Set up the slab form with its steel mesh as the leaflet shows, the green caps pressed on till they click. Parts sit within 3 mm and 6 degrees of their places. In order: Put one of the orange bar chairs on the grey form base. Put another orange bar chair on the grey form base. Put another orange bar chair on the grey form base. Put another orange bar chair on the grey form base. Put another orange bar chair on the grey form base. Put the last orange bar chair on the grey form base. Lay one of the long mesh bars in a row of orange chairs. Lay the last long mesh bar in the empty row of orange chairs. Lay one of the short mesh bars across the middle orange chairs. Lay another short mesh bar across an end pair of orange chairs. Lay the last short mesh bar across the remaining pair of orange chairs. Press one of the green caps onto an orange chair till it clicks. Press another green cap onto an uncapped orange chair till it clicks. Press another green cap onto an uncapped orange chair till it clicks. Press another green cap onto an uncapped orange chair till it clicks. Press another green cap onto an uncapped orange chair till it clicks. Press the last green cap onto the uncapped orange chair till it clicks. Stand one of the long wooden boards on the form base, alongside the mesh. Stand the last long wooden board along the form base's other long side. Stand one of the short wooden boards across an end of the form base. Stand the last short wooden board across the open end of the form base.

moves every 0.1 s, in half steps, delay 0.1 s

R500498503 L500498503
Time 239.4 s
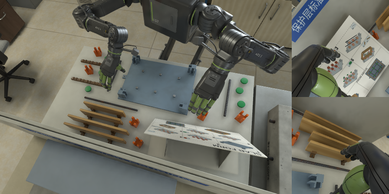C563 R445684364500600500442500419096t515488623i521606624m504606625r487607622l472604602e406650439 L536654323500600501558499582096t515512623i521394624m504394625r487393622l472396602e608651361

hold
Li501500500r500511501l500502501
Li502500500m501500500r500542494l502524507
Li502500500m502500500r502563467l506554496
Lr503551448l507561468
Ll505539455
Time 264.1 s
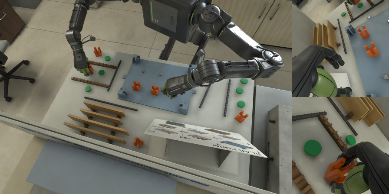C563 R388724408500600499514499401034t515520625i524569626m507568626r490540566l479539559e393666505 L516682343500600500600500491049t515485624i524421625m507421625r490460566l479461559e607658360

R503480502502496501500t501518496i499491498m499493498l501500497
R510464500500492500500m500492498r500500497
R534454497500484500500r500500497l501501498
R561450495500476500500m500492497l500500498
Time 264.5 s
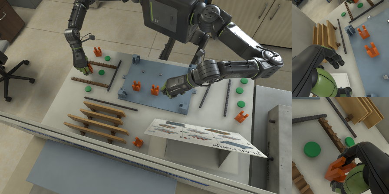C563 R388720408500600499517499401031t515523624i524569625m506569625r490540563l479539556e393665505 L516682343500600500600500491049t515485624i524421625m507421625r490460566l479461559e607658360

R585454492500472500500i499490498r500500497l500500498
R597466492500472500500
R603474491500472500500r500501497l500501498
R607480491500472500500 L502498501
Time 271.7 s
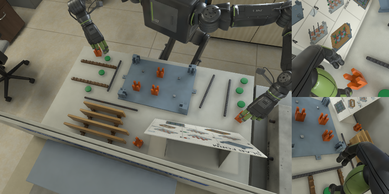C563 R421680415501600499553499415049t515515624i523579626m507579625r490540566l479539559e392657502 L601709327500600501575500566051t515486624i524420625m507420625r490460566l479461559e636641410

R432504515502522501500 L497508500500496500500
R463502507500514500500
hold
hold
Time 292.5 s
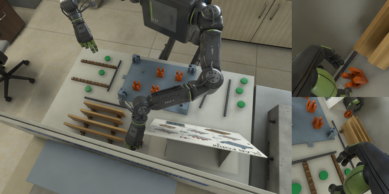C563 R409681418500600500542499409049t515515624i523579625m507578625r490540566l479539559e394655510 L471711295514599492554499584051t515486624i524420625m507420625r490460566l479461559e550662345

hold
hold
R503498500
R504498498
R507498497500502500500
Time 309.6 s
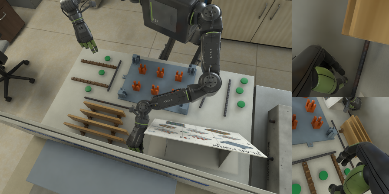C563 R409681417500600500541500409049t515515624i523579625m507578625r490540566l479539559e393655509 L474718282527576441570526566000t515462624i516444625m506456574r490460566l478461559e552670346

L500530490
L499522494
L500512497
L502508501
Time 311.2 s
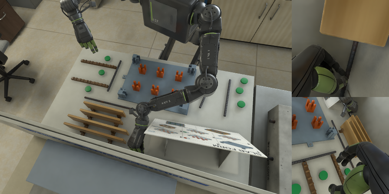C563 R409681417500600500541500409049t515515624i523579625m507578625r490540566l479539559e393655509 L474724284528576442568527568000t515462624i516446625m506456574r490460566l478461559e550674347

L504492501500498500500
L502494501i500498500
Li500497501
hold
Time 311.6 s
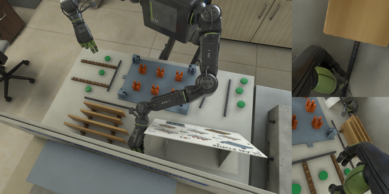C563 R409681417500600500541500409049t515515624i523579625m507578625r490540566l479539559e393655509 L474723284529576442567526569000t515462624i517447625m506456574r490460566l478461559e550674347

hold
hold
hold
hold
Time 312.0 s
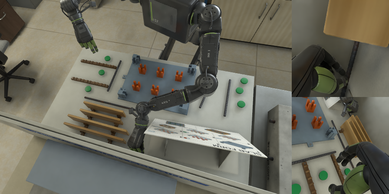C563 R409681417500600500541500409049t515515624i523579625m507578625r490540566l479539559e393655509 L474723284529576442567526569000t515462624i517445626m506456574r490460566l478461559e550674347

hold
hold
hold
L503496500t500508500i499491500
L502494497
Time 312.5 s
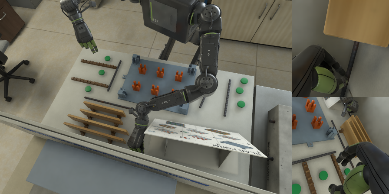C563 R409681417500600500541500409049t515515624i523579625m507578625r490540566l479539559e393655509 L474723284529576442568526569000t515462624i517445626m506456574r490460566l478461559e550674347

L502494494500502503500i499493500
L500496493
L501498491500502503500
L500500493
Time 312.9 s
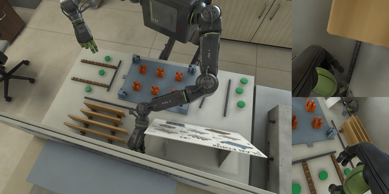C563 R409681417500600500541500409049t515515624i523579625m507578625r490540566l479539559e393655509 L474723282528577442568527568008t515470624i516436626m506456574r490460566l478461559e550673347

L502504494
L501506496499502502500
L501508498
L504510501500498503500
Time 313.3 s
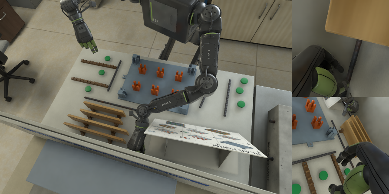C563 R409681417500600500541500409049t515515624i523579625m507578625r490540566l479539559e393655509 L474724281526577442568528568008t515470624i516436626m506456574r490460566l478461559e550674347

L502506504506492505500
L502500504511486508500
L504498505513478512500
L505498504517472515500t501501501e479494502
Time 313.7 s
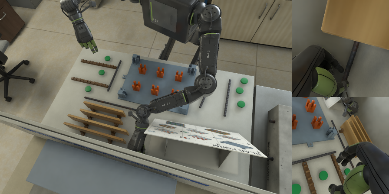C563 R409681417500600500541500409049t515515624i523579625m507578625r490540566l479539559e393655509 L474725281526580447564527572008t515469624i516436626m506456574r490460566l478461559e548675348

L503498502520470517500t501502501
L503498500518470516500
L504500498517470515500t502503501
L503500500515472513500t501496500i500505500
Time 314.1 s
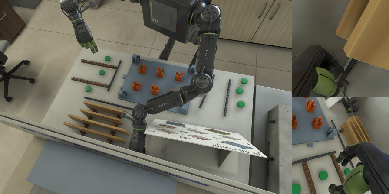C563 R409681417500600500541500409049t515515624i523579625m507578625r490540566l479539559e393655509 L474725282527589463544523587007t514469624i516436626m506456574r490460566l478461559e544674348

L503502500510482507500t501495500
L503504500503494502500t501495500i500501500
Lt501495500i500500499
Lt500496500
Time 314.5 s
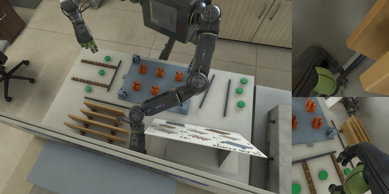C563 R409681417500600500541500409049t515515624i523579625m507578625r490540566l479539559e393655509 L474725282525593473530519594003t514465624i515437626m506456574r490460566l478461559e540674349

Lt501496500
Lt501496500
L502500501t501496500i500501500
L497498500t501498499i501505499
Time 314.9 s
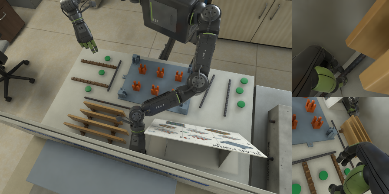C563 R409681417500600500541500409049t515515624i523579625m507578625r490540566l479539559e393655509 L474726282525593473530519594000t515460624i515436625m506456574r490460566l478461559e540674349

L490496503t501493497i501510497m500500497r500500498l501500498
L484494505t502491496i502512497r500500497
L480492508t501492497i501509498m500500497l501499497
L476492510t501496499i500504499m500500497r500500497
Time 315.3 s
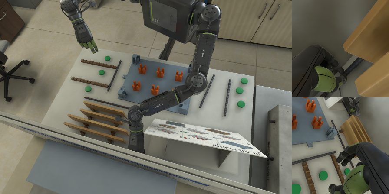C563 R409681417500600500541500409049t515515624i523579625m507578625r490540566l479539559e393655509 L472725282525593473530519594000t515457623i516440625m506456572r490460564l479461558e538674349

L476494510t501499500m500500497l500499498
L481494506i501503499r500499498
L489496505t500502502i499496501m500500505r500500504l500501504
L496496502t500501500i500501500m500500505l500501504
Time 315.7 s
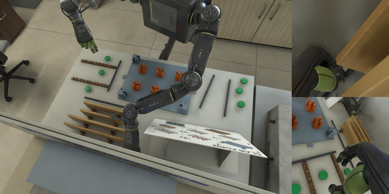C563 R409681417500600500541500409049t515515624i523579625m507578625r490540566l479539559e393655509 L467724284525593473530519593000t515455623i516442624m507456569r490460561l479460555e533673351

L499496502t501495498i501506498m500500501r500500501l500500501
Lt500501501i500503501m500500501r500500501l500500501
hold
Li500502501
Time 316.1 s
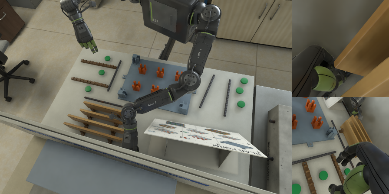C563 R409681417500600500541500409049t515515624i523579625m507578625r490540566l479539559e393655509 L466724284525593473530519593000t515455623i516443625m507456572r490460564l479460558e532673351

Lt500509500i500496500
L506494499t500512499i499492499
L508490499498500499500
L519490494497502498500t500506500i499496500
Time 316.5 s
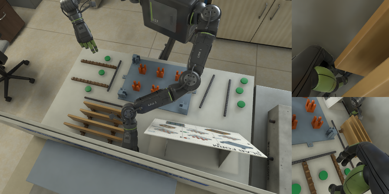C563 R409681417500600500541500409049t515515624i523579625m507578625r490540566l479539559e393655509 L466724284525593473530519593000t515463624i516440625m507456574r490460566l479461559e532673351

L529494491492504497500
L538496488491506496500
L539496487489506495500i500501500
L535500489491504496500e531496491
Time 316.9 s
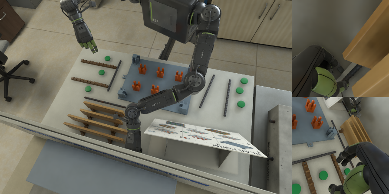C563 R409681417500600500541500409049t515515624i523579625m507578625r490540566l479539559e393655509 L471722282527591468533522592008t515469624i515436625m507456574r490460566l479461559e538673349

L527504493492504497500
L516506495497502498500
L510512497
L506512499
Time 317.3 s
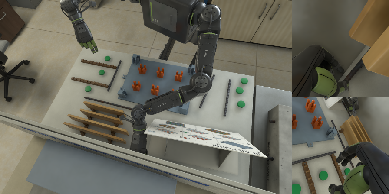C563 R409681417500600500541500409049t515515624i523579625m507578625r490540566l479539559e393655509 L477723280528588463537526589008t515469624i515437625m507456574r490460566l479461559e543673348

L503508500
L502504501
hold
Lt501495500i501505500
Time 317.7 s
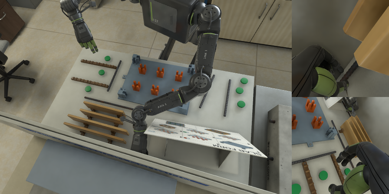C563 R409681417500600500541500409049t515515624i523579625m507578625r490540566l479539559e393655509 L477725280529588463536526589007t514469624i515437625m507456574r490460566l479461559e543674348

hold
Lt501495500i501505500
L503502500t501501500i500505500
Li500505500
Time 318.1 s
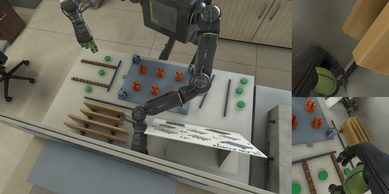C563 R409681417500600500541500409049t515515624i523579625m507578625r490540566l479539559e393655509 L477725280529588463536526589001t514465624i516441626m507456574r490460566l479461559e543674348

Lt501496499i500504499
Lt502491498i501506497m500500498r500500498l500500498
Lm500500497r500500497
Li501507498m500500497l501500497
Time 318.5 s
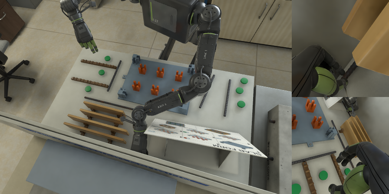C563 R409681417500600500541500409049t515515624i523579625m507578625r490540566l479539559e393655509 L477725280529588463536526589000t514464624i516443626m507456573r490460565l478461559e543674348

Lt501493498i501508498m500500497r500499498l501499498
L502500501r500499498
L499500502502500501500
L495500504503502502500
L488500506507502507500
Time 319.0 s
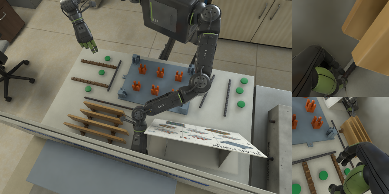C563 R409681417500600500541500409049t515515624i523579625m507578625r490540566l479539559e393655509 L477725280529588463536526590000t514463624i516443626m507456569r490459562l479460556e543674348

L481500509510502510500
L476500512515502513500
L469500515518502516500
L465502514518502520500
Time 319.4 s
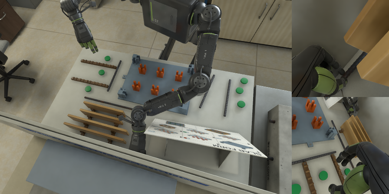C563 R409681417500600500541500409049t515515624i523579625m507578625r490540566l479539559e393655509 L473725281522592469536522591000t514463624i516443626m507456569r490459561l479460556e542674349

L463502513515504523500
L466502513513504527500
L466502513511502525500
L470502510509502521500
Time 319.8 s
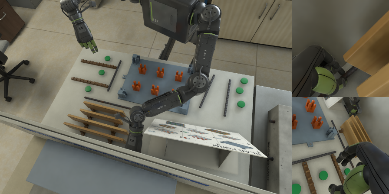C563 R409681417500600500541500409049t515515624i523579625m507578625r490540566l479539559e393655509 L465725284507598479535517592000t513463624i516443626m507456569r490459561l479460556e540675349

L473502510508504520500
L481504509505504516500
L488504506503502510500
L494504505
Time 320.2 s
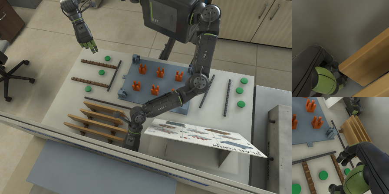C563 R409681417500600500541500409049t515515624i523579625m507578625r490540566l479539559e393655509 L459725286493599484534517593000t513463624i516443626m507456569r490459561l479460556e541676349

hold
L498504503502500501500
hold
hold
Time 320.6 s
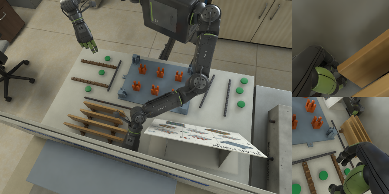C563 R409681417500600500541500409049t515515624i523579625m507578625r490540566l479539559e393655509 L459725286491598485533517593000t513462624i516443626m507456569r490459561l479460556e540677350

L499500502499500502500t502496499i501506498
L500496500496498502500t501499500i501502500
L502496501493496500500t500501500i500499500
L504496501492498497500t500503500i500496500
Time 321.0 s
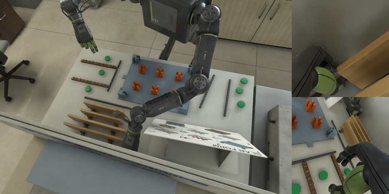C563 R409681417500600500541500409049t515515624i523579625m507578625r490540566l479539559e393655509 L458725286491598483532519593000t514463624i516443626m507456569r490459561l479460556e541677350

L514498498493498490500t500505500i499495500
L526498494492496484500t501507500i499494499m500500502r500500502l500500502
L536498491490494480500t501504500i499496499m500501503l500501502e502488497
L543498489488494476500i500498500m500501503r500501503l500501503
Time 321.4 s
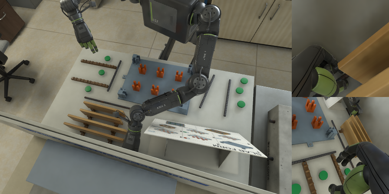C563 R409681417500600500541500409049t515515624i523579625m507578625r490540566l479539559e393655509 L462725285500597477532522592007t514469624i515437625m507456570r491459562l479460557e541677350

L538500488489494477500m499500502r500500502
L530502492493494483500m499499502r500500502
L520502497495496489500i500501500l500500501
L511502498497498493500t500497501i500506500m500500501
